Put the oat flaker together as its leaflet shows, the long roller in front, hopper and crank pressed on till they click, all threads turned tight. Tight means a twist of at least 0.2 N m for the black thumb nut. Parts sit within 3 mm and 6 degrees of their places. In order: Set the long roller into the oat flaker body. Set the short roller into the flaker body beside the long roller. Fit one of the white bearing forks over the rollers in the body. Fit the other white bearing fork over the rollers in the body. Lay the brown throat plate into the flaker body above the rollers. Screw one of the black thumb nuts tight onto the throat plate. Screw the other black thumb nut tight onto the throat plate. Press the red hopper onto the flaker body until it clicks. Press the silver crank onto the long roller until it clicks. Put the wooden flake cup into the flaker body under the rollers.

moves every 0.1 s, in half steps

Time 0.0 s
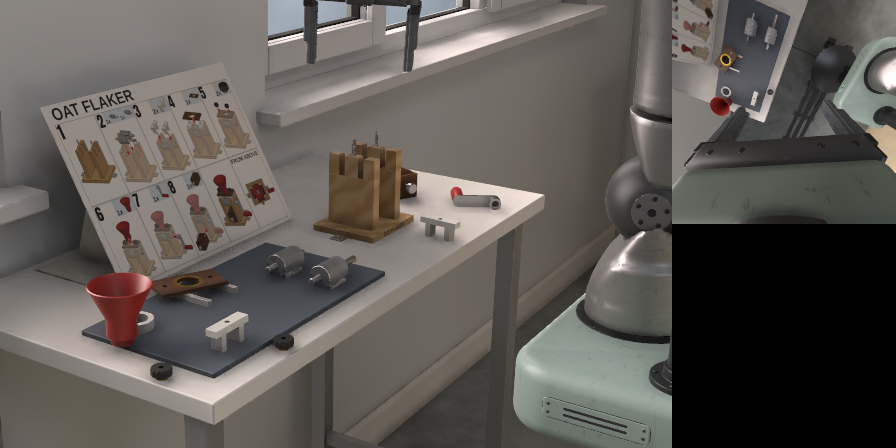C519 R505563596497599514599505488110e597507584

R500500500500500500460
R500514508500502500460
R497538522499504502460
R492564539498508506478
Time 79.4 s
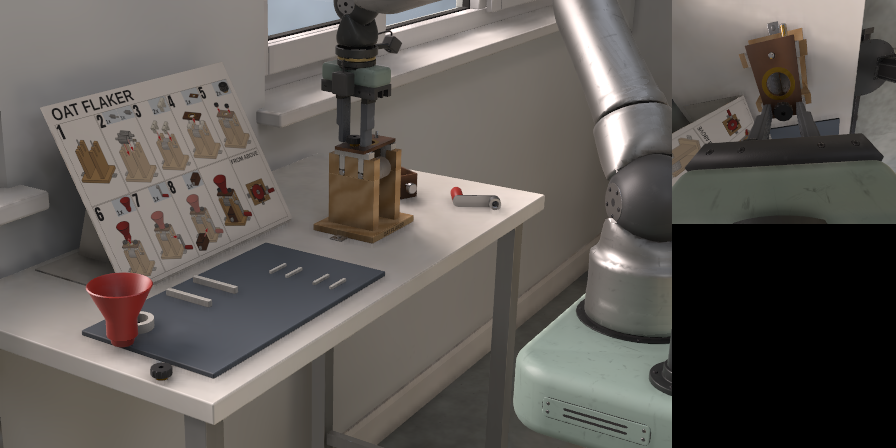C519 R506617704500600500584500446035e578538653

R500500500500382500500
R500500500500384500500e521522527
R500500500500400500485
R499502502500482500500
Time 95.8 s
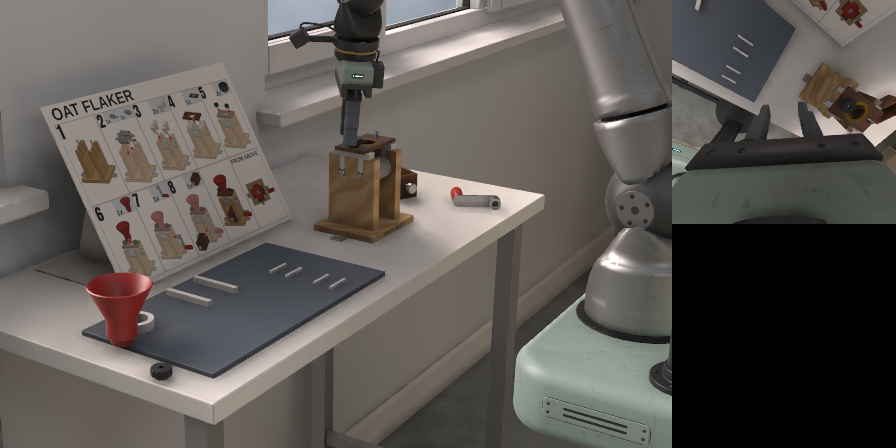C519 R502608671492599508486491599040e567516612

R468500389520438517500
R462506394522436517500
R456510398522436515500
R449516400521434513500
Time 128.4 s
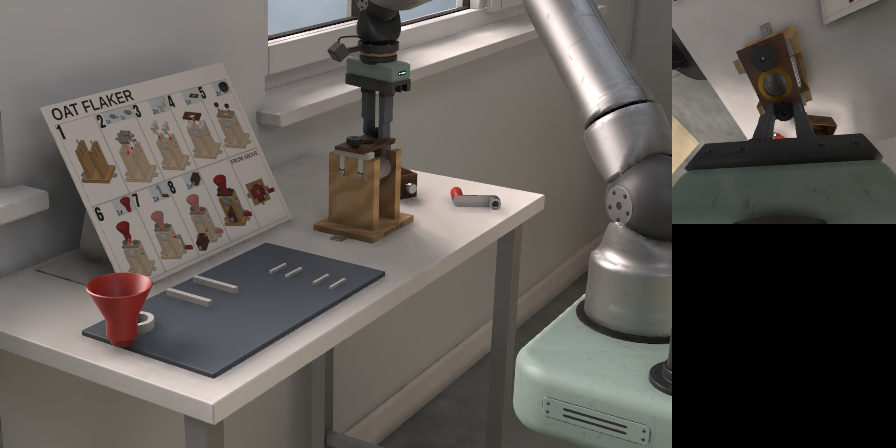C519 R516618719500600501440500580027e567537647

R501500498500620500500
R502500501500622500500
R502498501500620500490
R500498500500612500500
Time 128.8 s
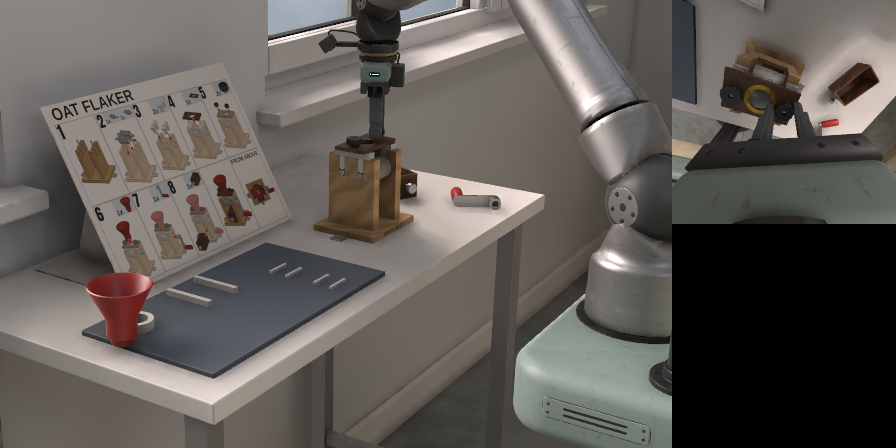C519 R516618719501600500513500599028e561537644

R500500500500572500500
R500500500500526500500
hold
hold
R500500500500502500504
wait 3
R500500500500500500500
hold
hold
R500500500500502500490
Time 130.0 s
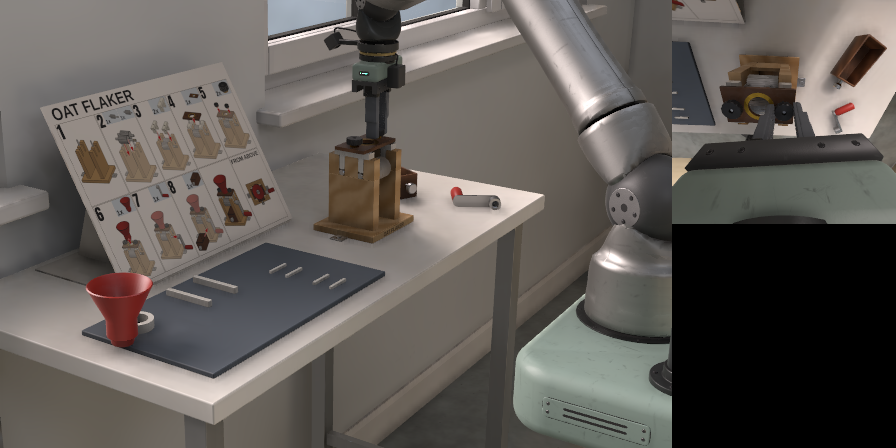C519 R516618719501600500543500590026e559537643

R500500500500506500500e506498502
R500500500500510500500
R500500500500500500500
hold
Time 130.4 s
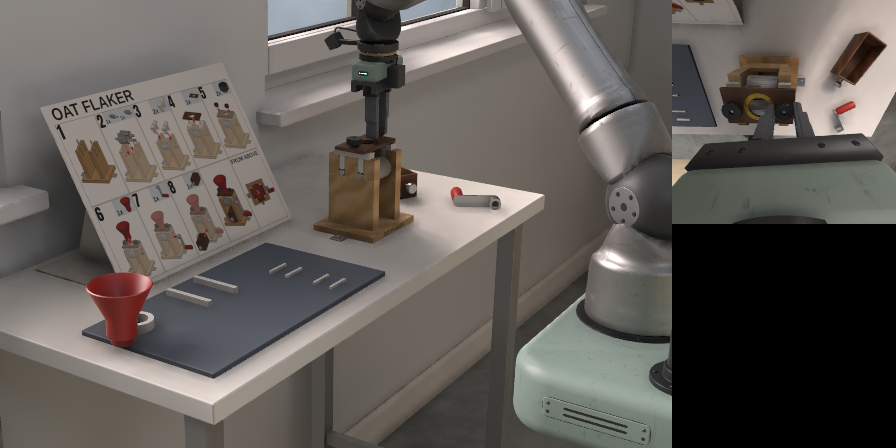C519 R516618719501600500545500589026e560537643

hold
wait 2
R500500500500498500510
R500500500500498500509
hold
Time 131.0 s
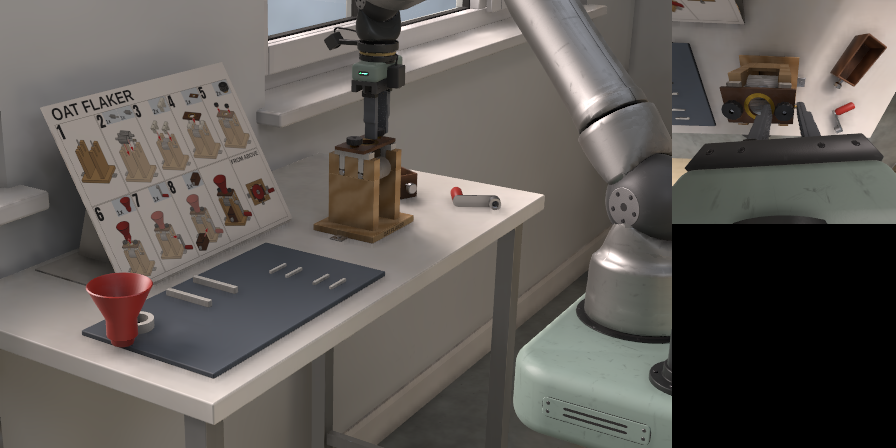C519 R516618719501600500544500590036e560537643

hold
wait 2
R501478498
R497456495
R487452481499496502500
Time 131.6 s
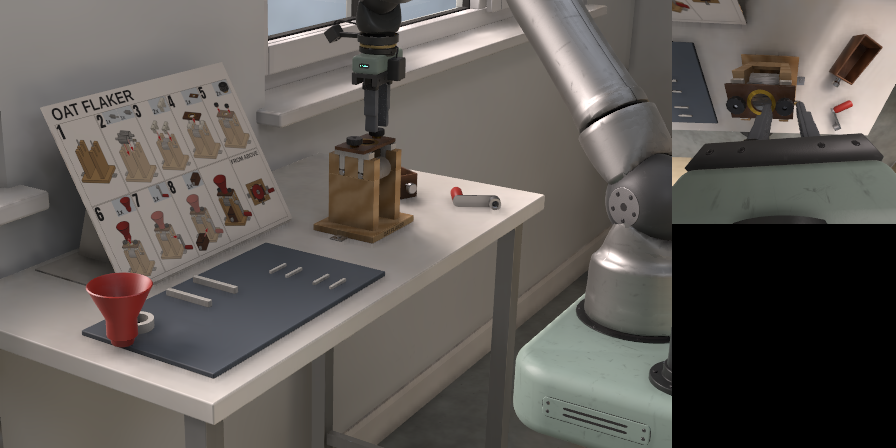C519 R516613718501600500543500590035e560535642

R475462465497490503540
R458476441498484506540
R443490419501478509540
R434502408504474514527
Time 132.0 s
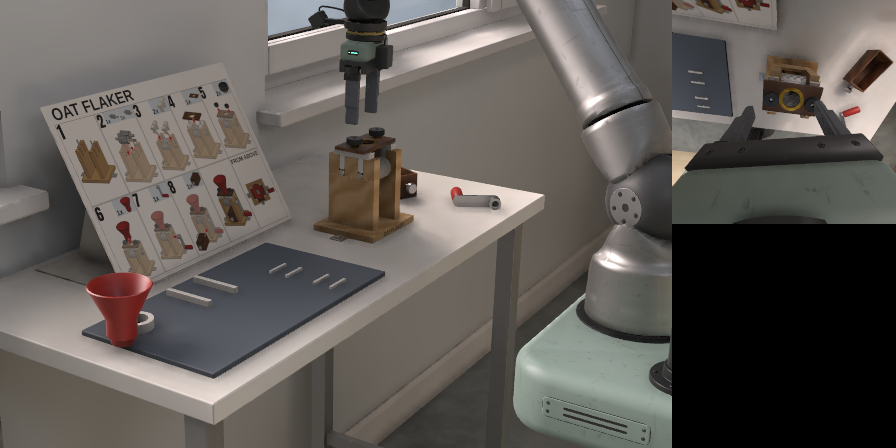C519 R507608706496600499533502595087e561529635

R429510405509472518500
R427514404516470522500
R427514406522468524500
R429514406526466523500
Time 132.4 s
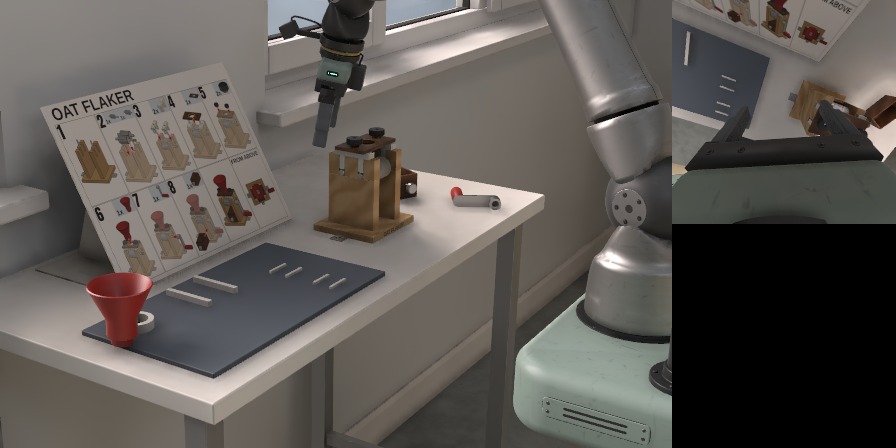C519 R491610685480598508510494599102e564521622

R429514406529464522500
R429512405526464518500
R429514405521464515500
R430516403512464508500e488500484
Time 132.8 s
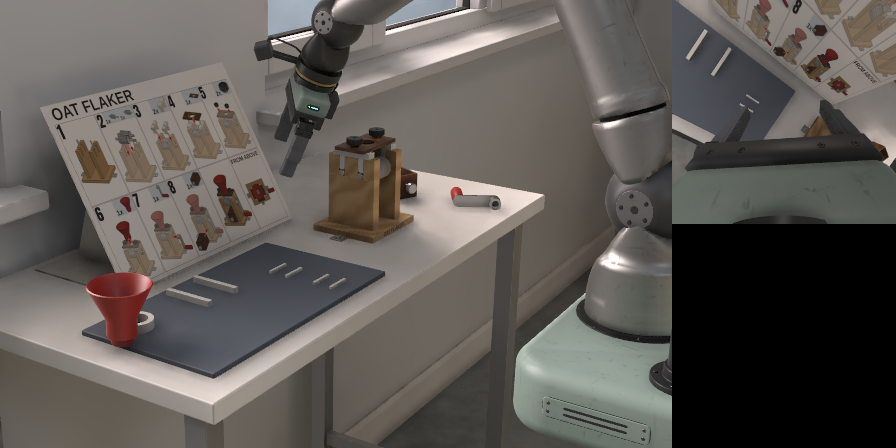C519 R476613664463591518485475596102e565517611

R431516399502462501500e479508500
R434516398491460495500e471516514
R435518394483458493500e463526524
R437516394475458492500e456534534
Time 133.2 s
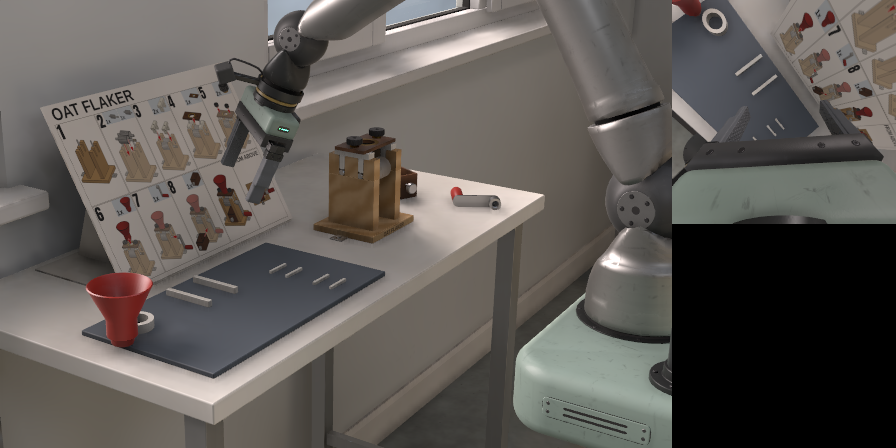C519 R463617644461592506460477589102e559520613

R435516392469458492500e449542543
R435516392470460497500e445548542
R435516392471462499500e442554537
R435514392476464503500
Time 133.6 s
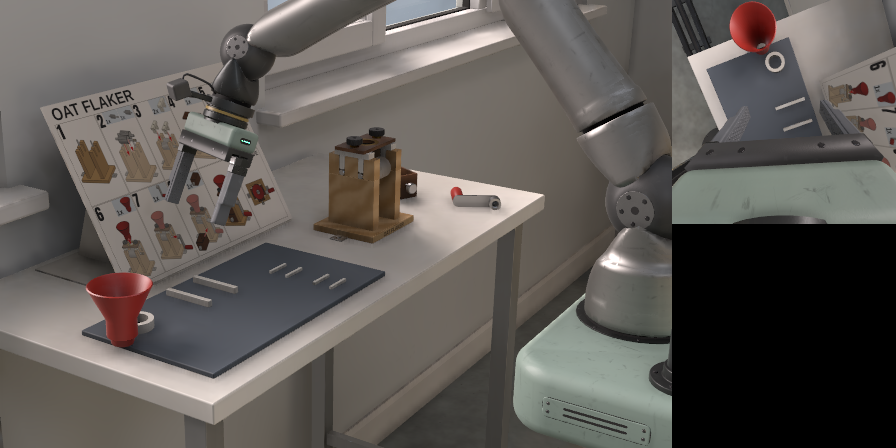C519 R447621617469591472431499572102e547530621

R436514396481468509500
R440516404486476510500
R443518413491482510500
R458524434495488509500
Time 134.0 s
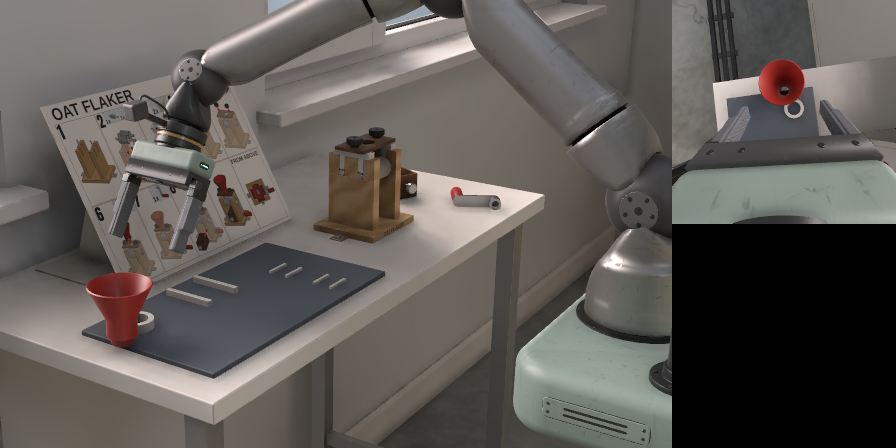C519 R434624596471585456418502557102e535541621

R475526461498494506500
R488516484
R494508494
hold
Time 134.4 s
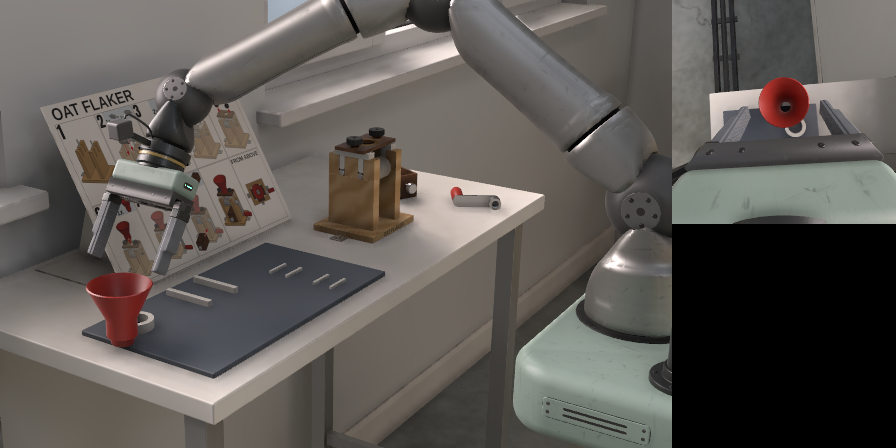C519 R430628590470584455416500555102e531544620

hold
hold
hold
hold
R496514492
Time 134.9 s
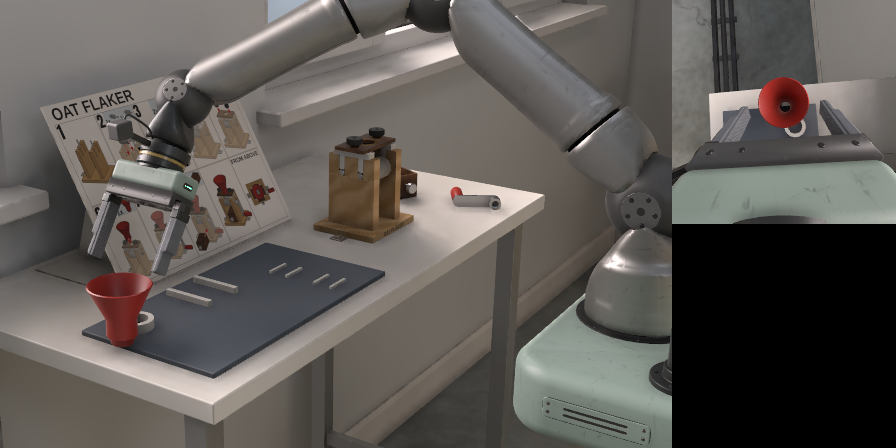C519 R430628590470584455417500555102e531544620

R492530487500498500500
R489538482
R489538480
R489534480
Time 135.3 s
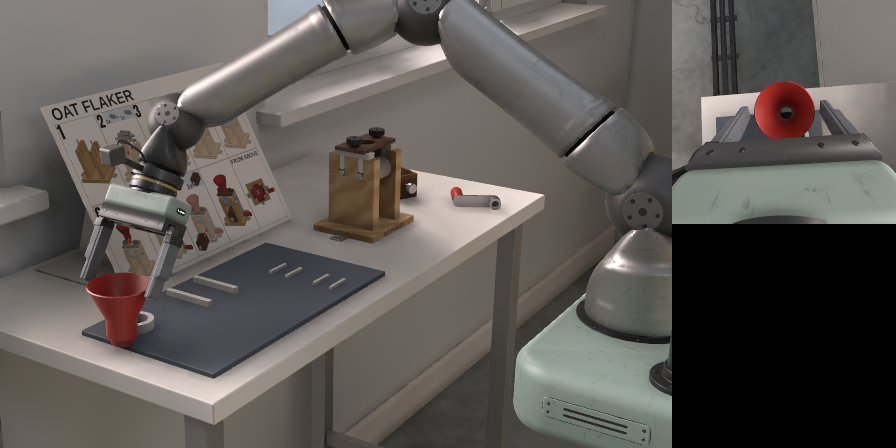C519 R428636586471584454416500554102e527548619

R490528486
R494516492
Re498506506
R498500499
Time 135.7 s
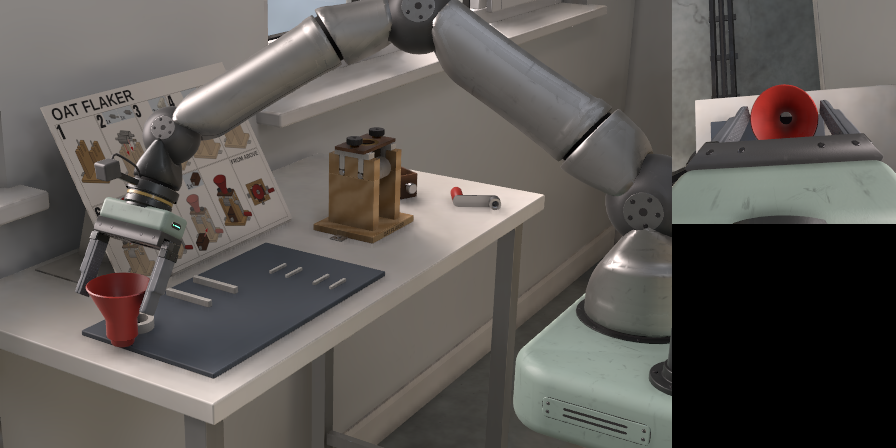C519 R426639584471584454416500554102e525551619

hold
hold
R500500500500500500469
hold
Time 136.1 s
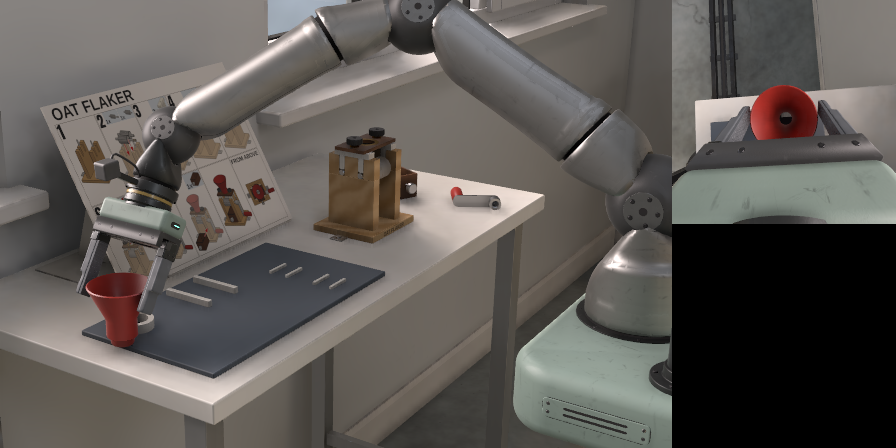C519 R426639584471584454416500554085e525551619

hold
hold
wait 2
R502480501
R503460503501500503500
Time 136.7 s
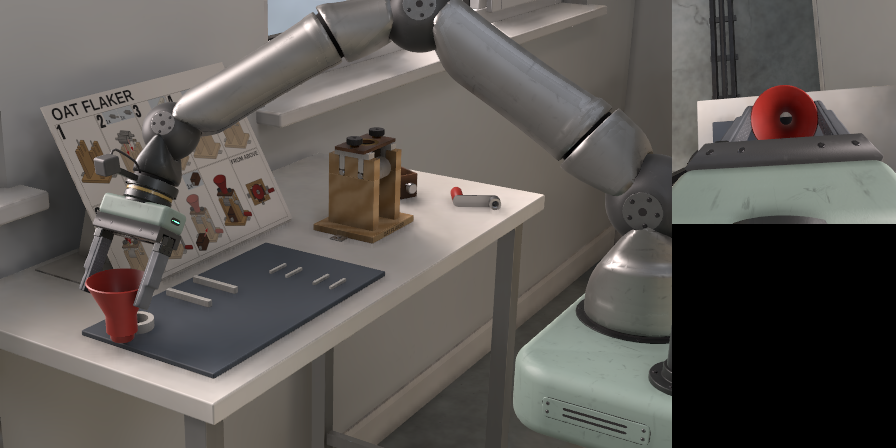C519 R426638584471584454416500554085e525550619

R510452516505494504500
R520458531509486505500
R537462558521472513500
R551466577531460520500
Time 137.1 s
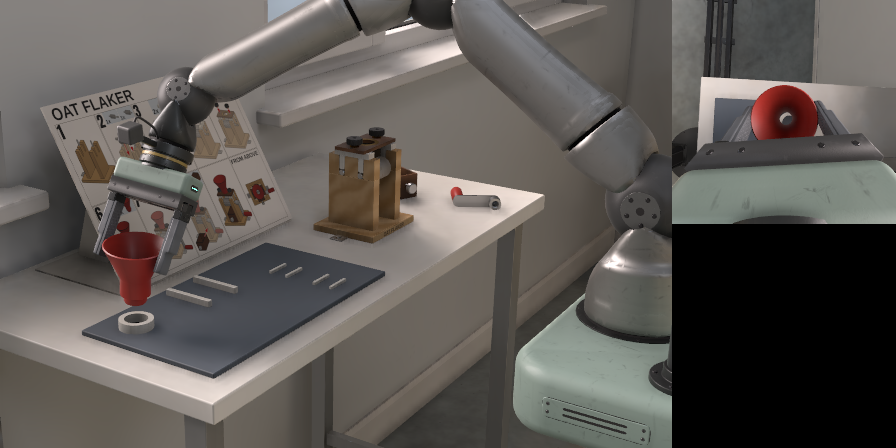C519 R432627594470587460409487540085e532543620

R552470581537454522500
R548476580542452521500e556460515
R546478573544452520500e551462510
R543478570545452518500
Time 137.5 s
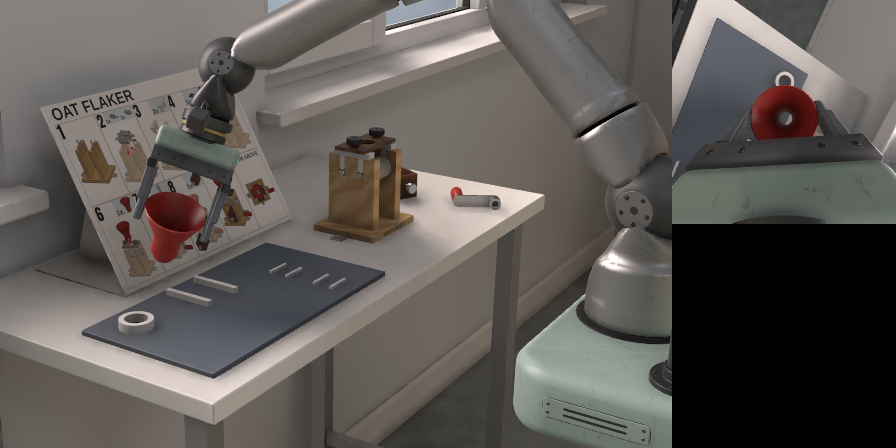C519 R443622611467591477406465497085e544533624

R540478567545452516500
R537480564544454514500
R537480564545452512500
R537480564546452508500
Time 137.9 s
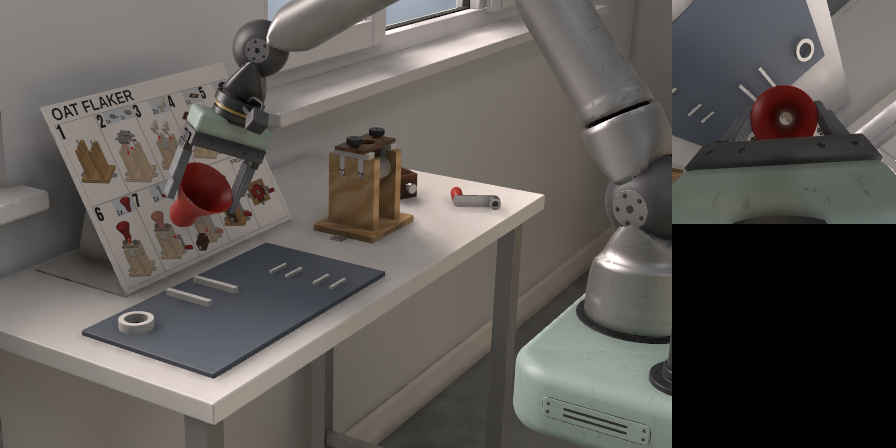C519 R451617625462592496420465452085e554526622

R537478562546452506500
R536478559545450504500
R536478559544448501500
R537480562542448499500
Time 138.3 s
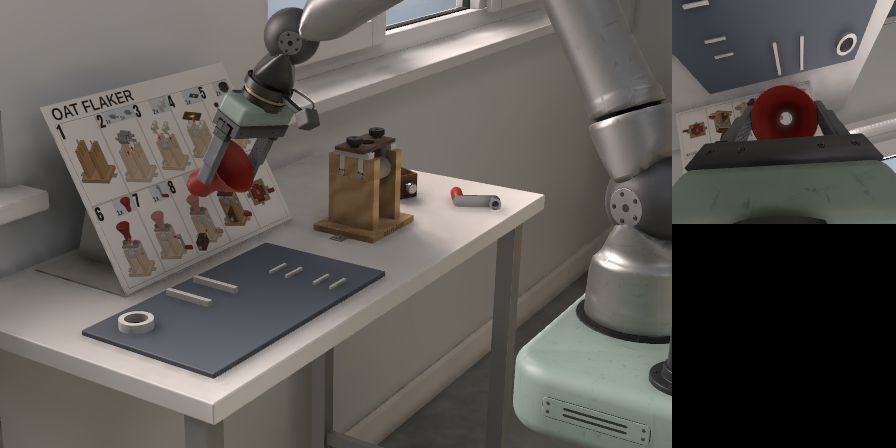C519 R459613639458590511447486417085e564521621

R538480560540448494500e539488510
R538478558538448491500e538492514
R540478561536446486500
R540480559534444484500
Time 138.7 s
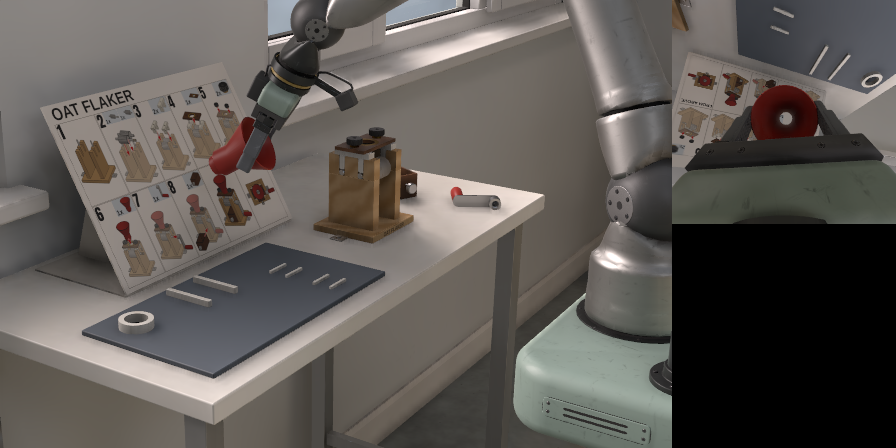C519 R468608652459589520485515402085e572519623

R540480561533444481500
R540480559532444479500
R542480559531444476500
R542480561529446475500
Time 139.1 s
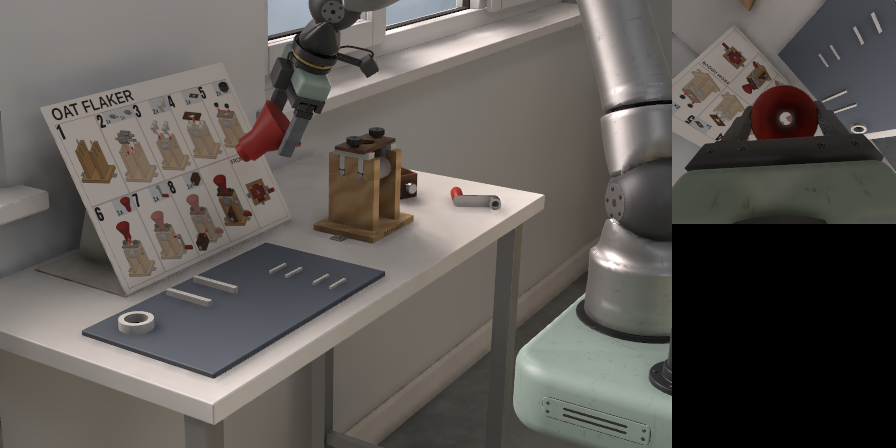C519 R477604665464590524530536412085e579519627

R542478561529446474500
R544480562528444471500
R544480562528446471500e526510525
R545478564528446471500
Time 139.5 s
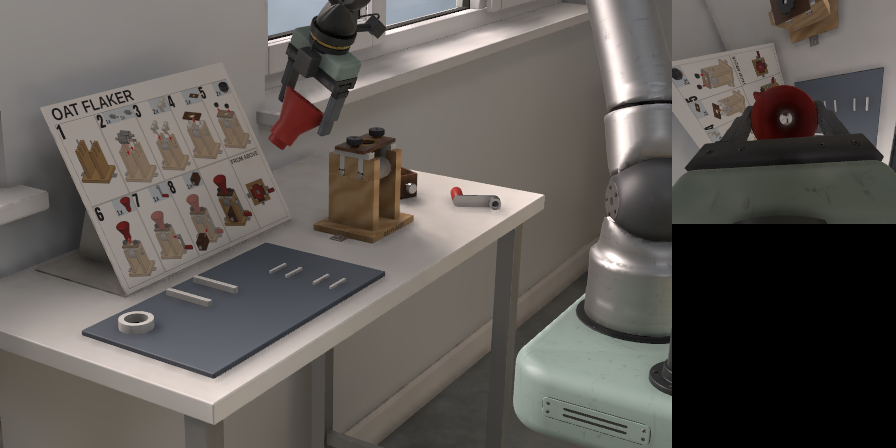C519 R485600677471591529566541437085e585520632

R545476564529446469500
R546478567527448468500
R547480571527448468500
R550482574529448467500
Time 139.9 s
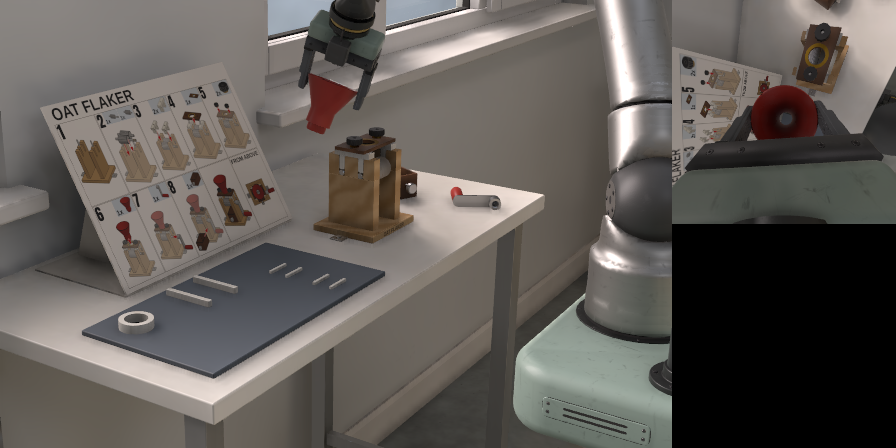C519 R497594694479590539594529483085e589522636

R551488577529450469500
R551498577526452470500e527512521
R547518571523458474500
R538534560520466477500
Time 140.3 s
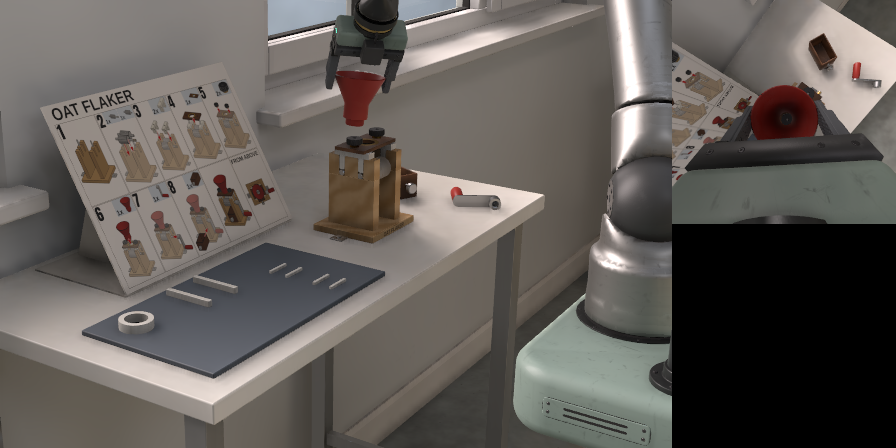C519 R508596710483585550598508520085e595524640

R524540539514476483500
R512538521507488492500
R505524506503496497500
R501510503
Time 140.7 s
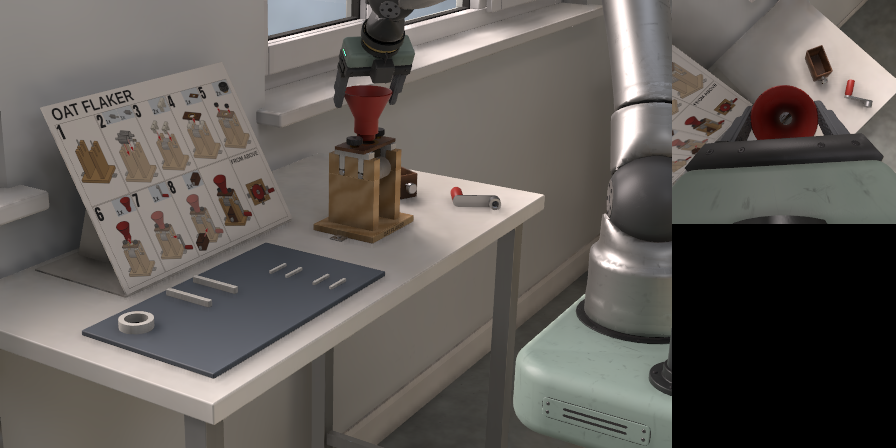C519 R510602715484583553596500529085e595526643

R500502500
hold
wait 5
R500502500
hold
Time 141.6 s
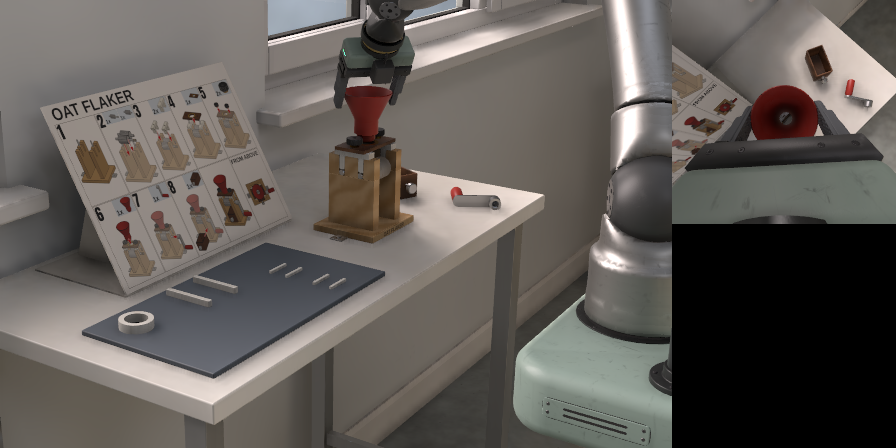C519 R510603715484584553596500529085e595526643

R501506498
R501508498
R500510500498498499500
R500512500
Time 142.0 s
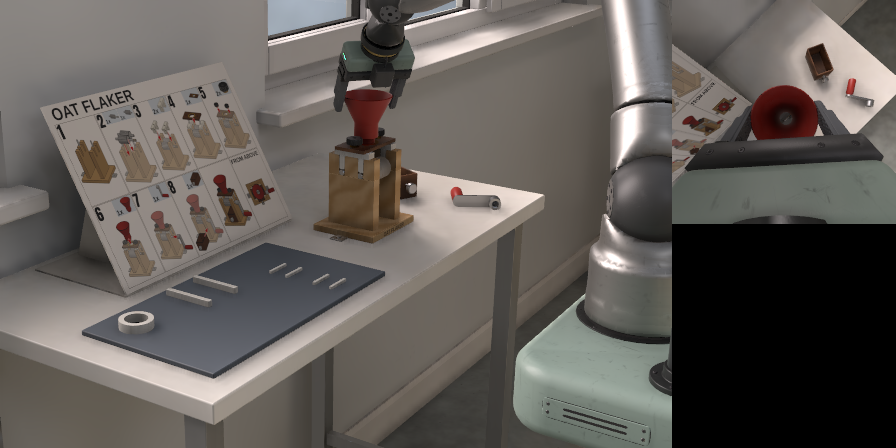C519 R510604714484584552596500529085e595527643

R500510500500500500500
R500510500
R500508500
hold
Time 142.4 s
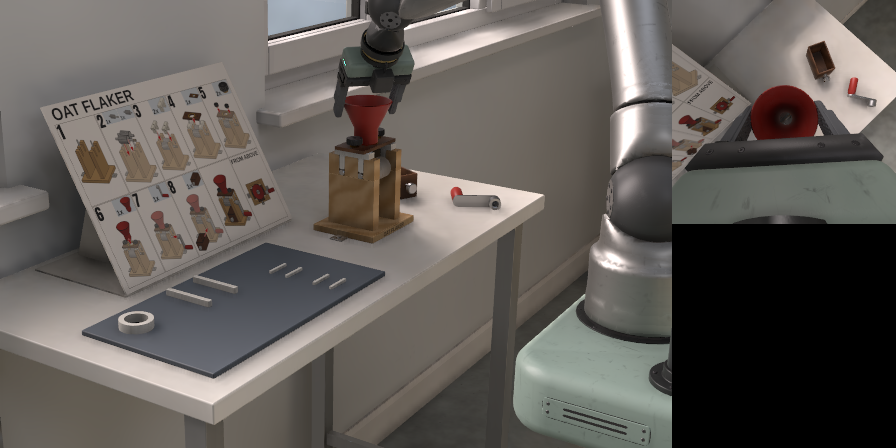C519 R510606714484584552596500529085e595527644

hold
R500508500
R500514500
R499520502
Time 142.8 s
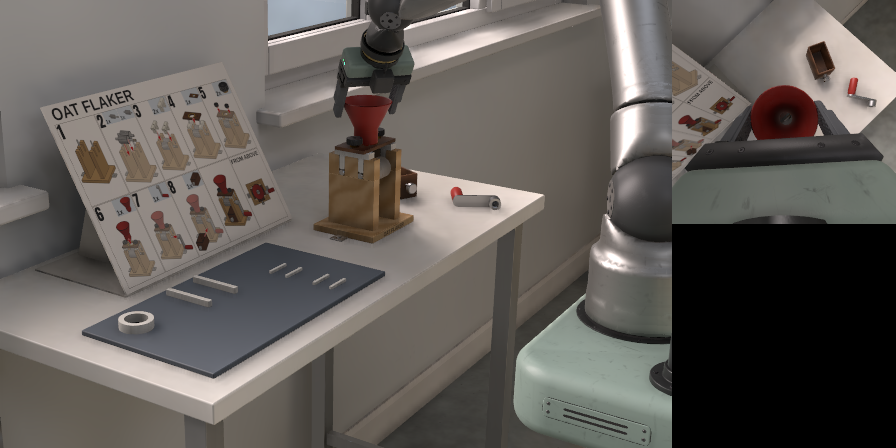C519 R510606714484584553596500529085e595527644

R499526502
R500532500
R502534501
R502536501
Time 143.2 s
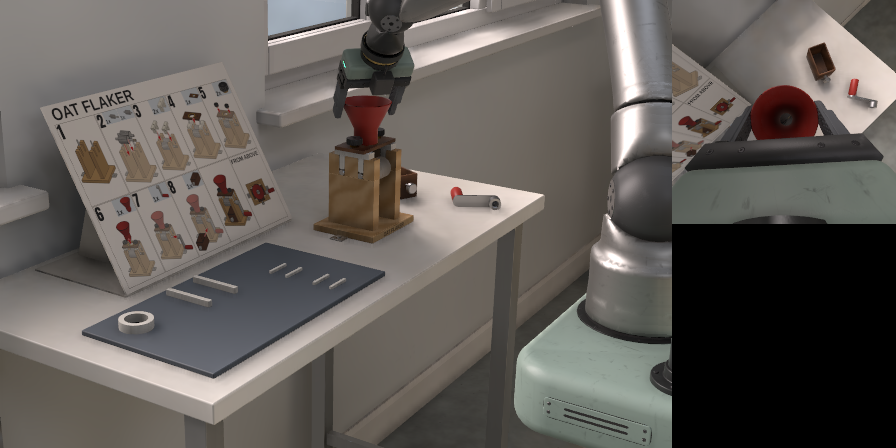C519 R510607714483583554596500529085e594527644

hold
hold
R502524501
R503514499
R502504501e508506509
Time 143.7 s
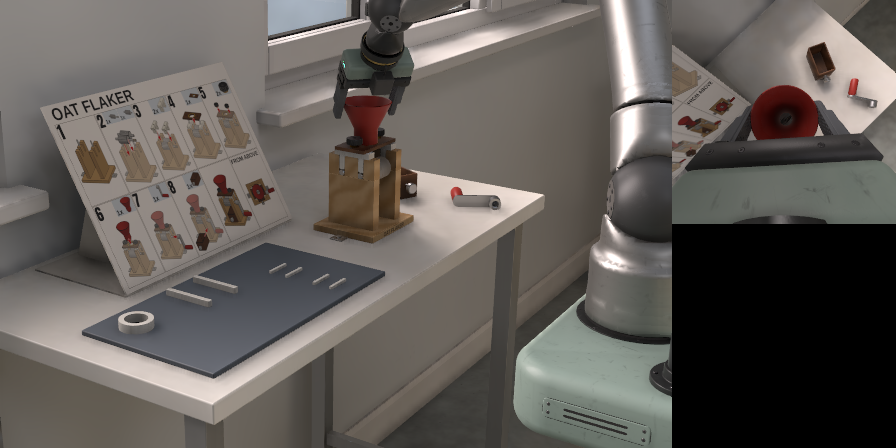C519 R510607714484583553596500529085e594527643

R502498501
hold
R502496501
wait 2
R500500500
hold
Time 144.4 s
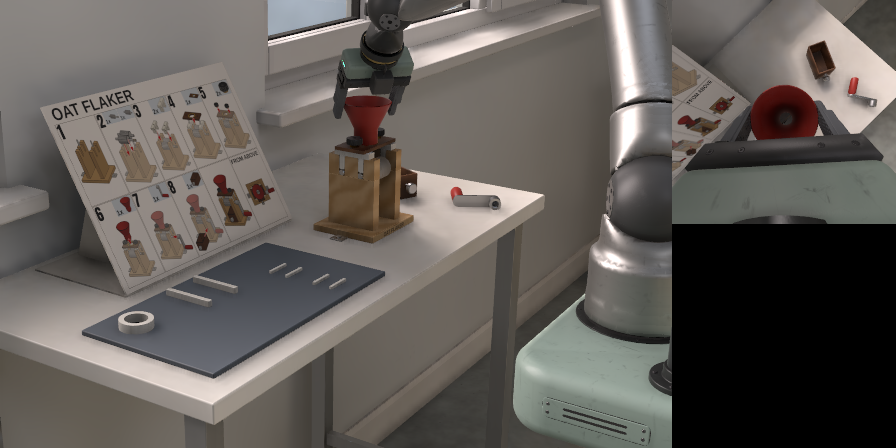C519 R510607714484584552596500529085e595527644

hold
hold
R500500500500500500510
hold
hold
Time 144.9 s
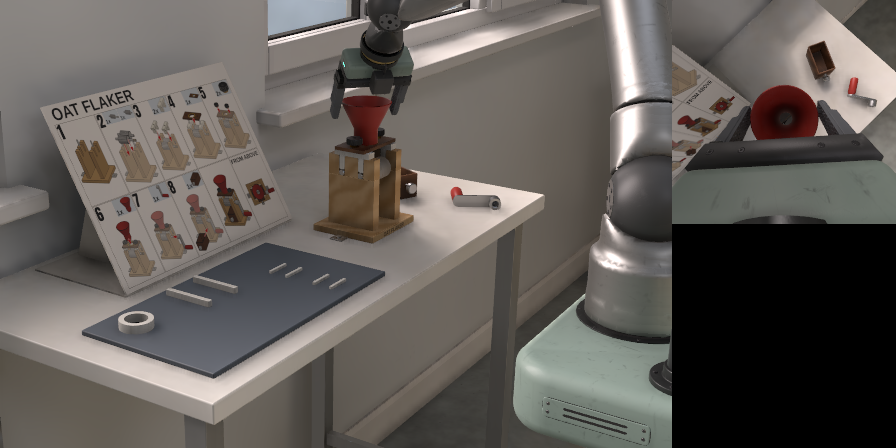C519 R510607714484584552596500529095e595527644

hold
R502492494
R507470483
R514452475499500502500
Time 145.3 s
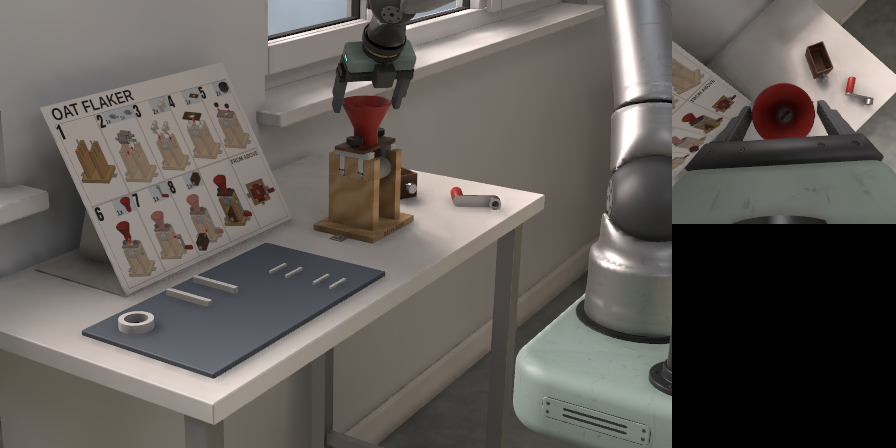C519 R511602712484584552596500529095e596526642

R519450479497500501500
R532458497496502501500
R550468522491504503500
R564480543486506504460e550514516
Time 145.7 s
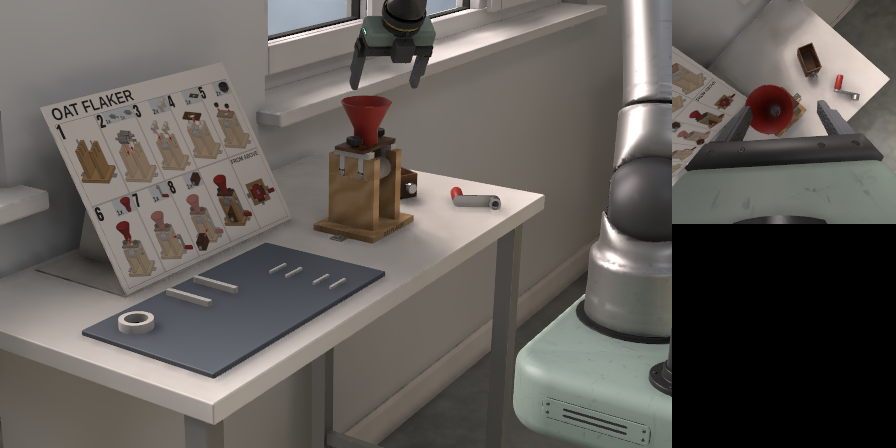C519 R520594714483586548596504527095e602522637

R575492563484506505460
R576504572485508508460
R574518571489510507470
R568534565492510506500
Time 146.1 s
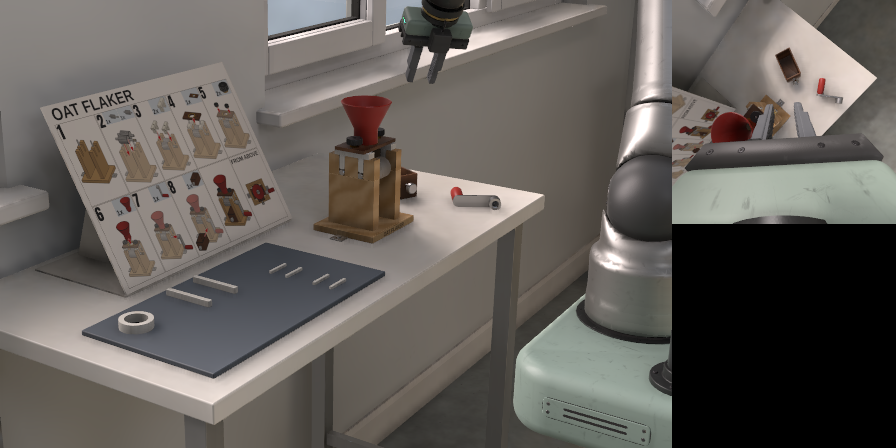C519 R536596729482590541597511520028e612529644

R563552561491510503500
R558570556487512502500
R552590548479512502500e519564558
R546602540470512501500e516580568
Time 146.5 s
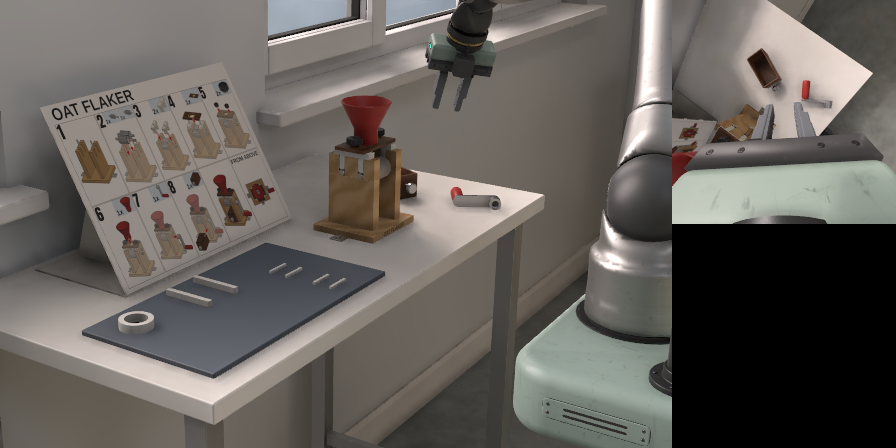C519 R548613740483594529598515510028e617540655

R542608534463510503500
R535610528461508503500
R532606525466508502500
R525594520475508500500
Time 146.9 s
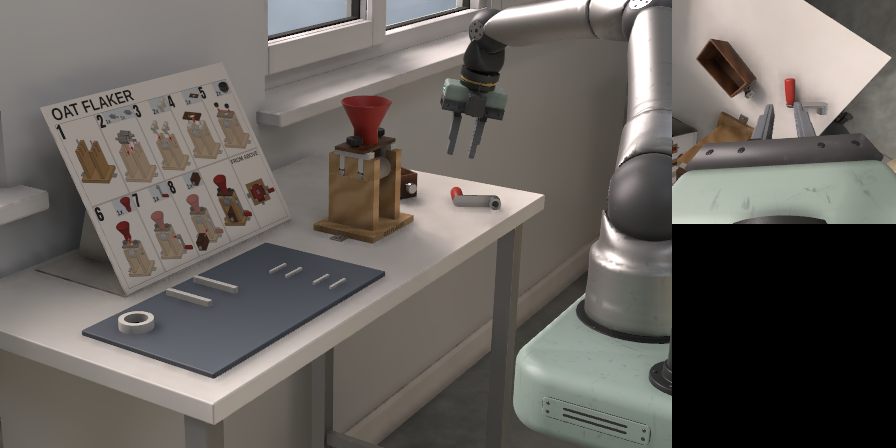C519 R556636746482598504598518499028e617560669

R512572514487504500500
R504548508496502501500
R499524502
hold
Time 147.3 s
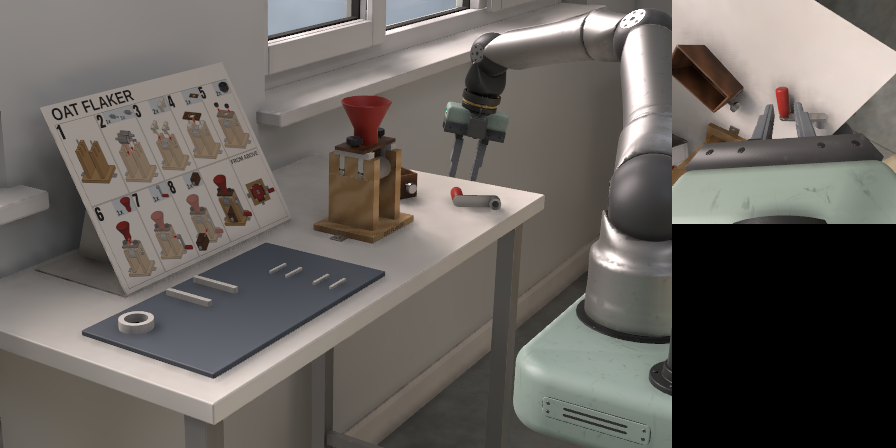C519 R557645748482598500598518497028e615568673

hold
hold
R500500500
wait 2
R496520499
R492540500501498498500
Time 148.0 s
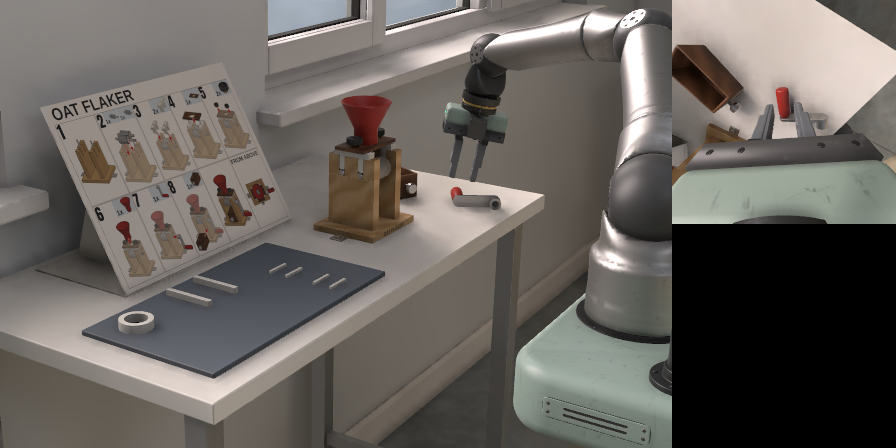C519 R557647748482598501598518497028e615569674

R490548499
R492540500e499528510
R496526501e503520505
Re499506502
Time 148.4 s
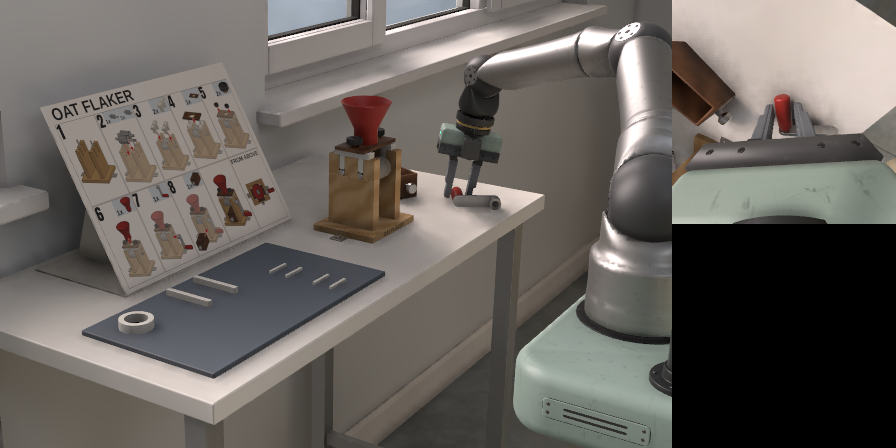C519 R555655748483599501598517498028e615574675

R500502500
hold
hold
R500502500500500500485
hold
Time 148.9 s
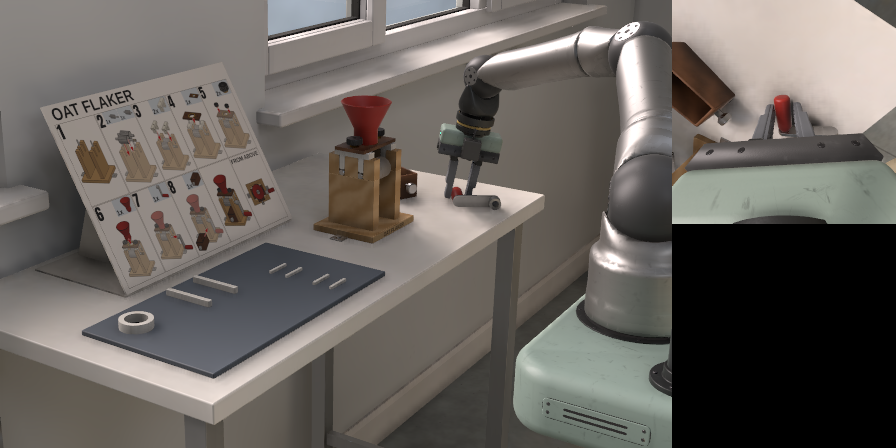C519 R555655748483599501598517497021e614573675

hold
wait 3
R496486499500500500490
R492468500499502502500
R472448502503510505500
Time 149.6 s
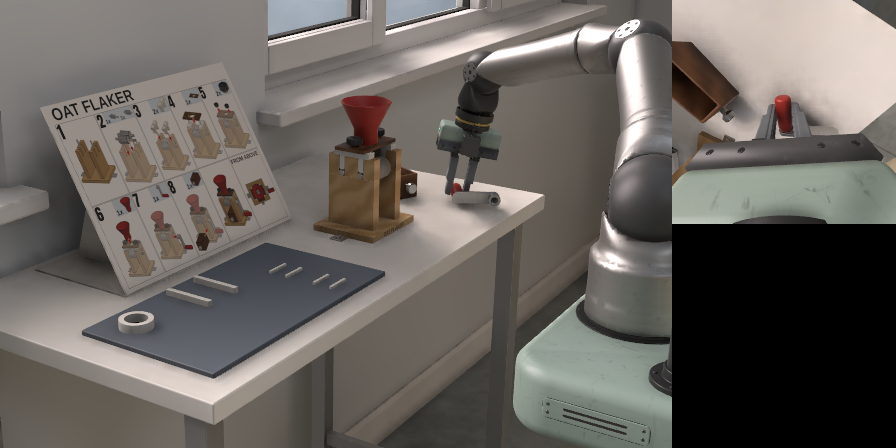C519 R554653748483598501598517497021e614572675

R449438503506520508500
R426432502508534513500
R417432503511544518500
R411434502508546521500
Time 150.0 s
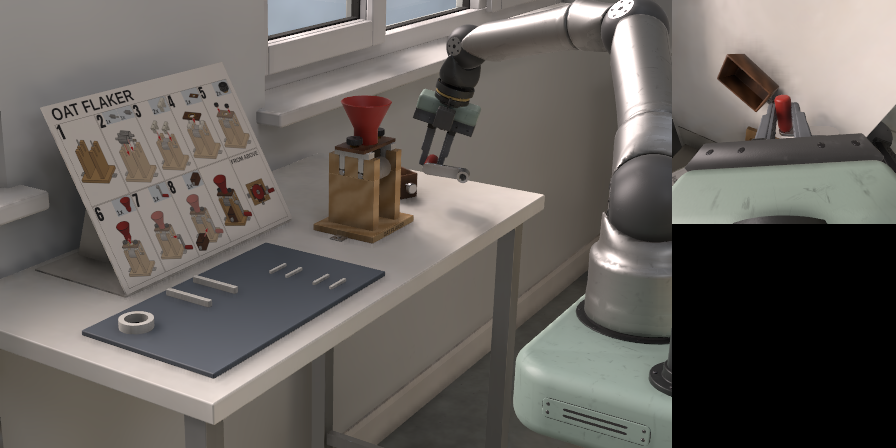C519 R539638748474596512593528475021e609562672

R412436500504544522500
R423448497502536521500
R438464491502524515500
R455486484500512508500
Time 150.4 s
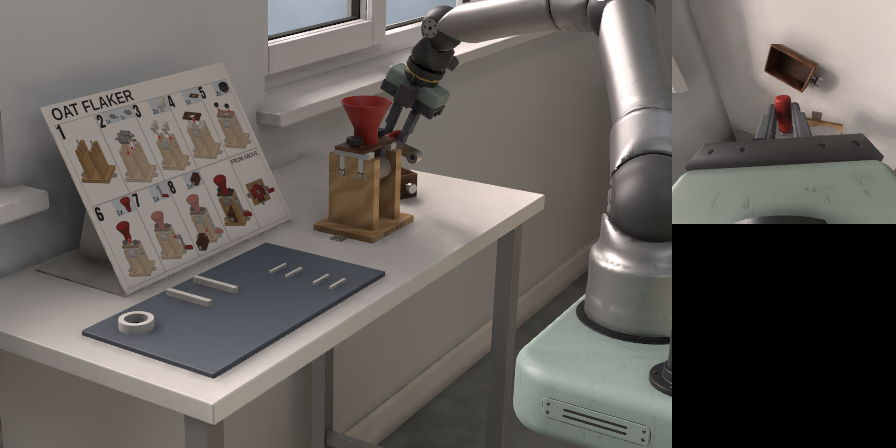C519 R523627747465591522578541452021e603555669

R471502480499504504500
R486506485499502502500e502500501
R495502494
hold
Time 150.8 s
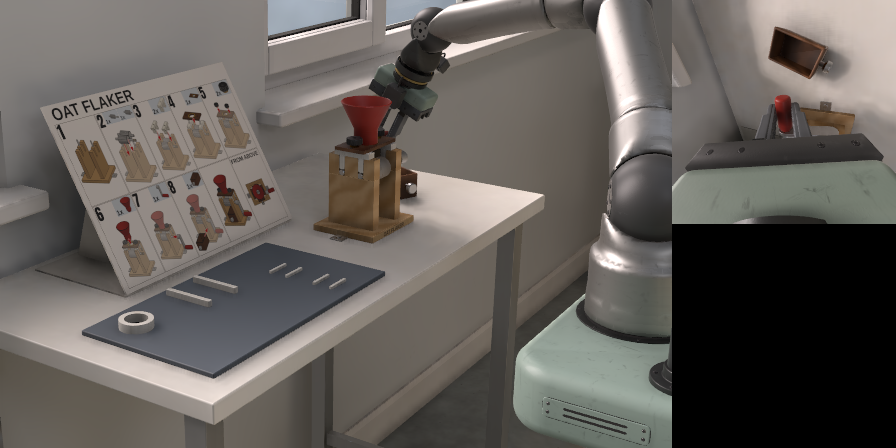C519 R518627744464591523576542450021e602555668

hold
R500500500
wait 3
R499500497
R497500495498502499500
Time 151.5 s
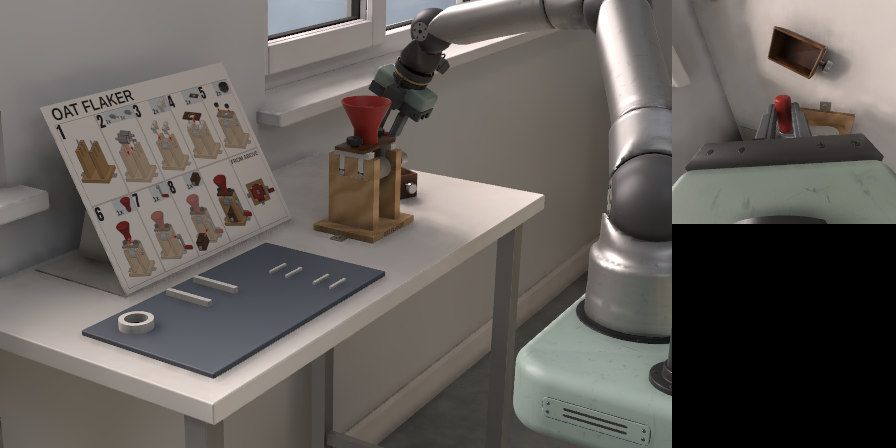C519 R518628744464591523576542450021e602555668

R496500492
R494498492
R495498490
R493498489
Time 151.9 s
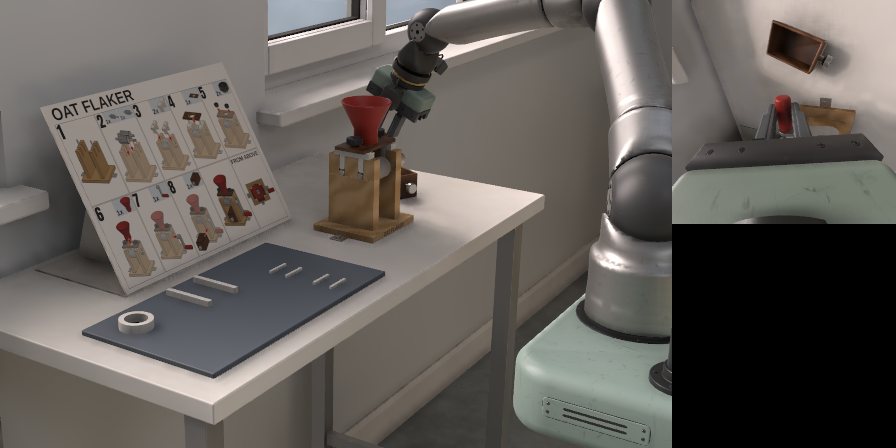C519 R517628742465591522576542450021e601554668

R493498489
R493500489
R495500490
R494500492
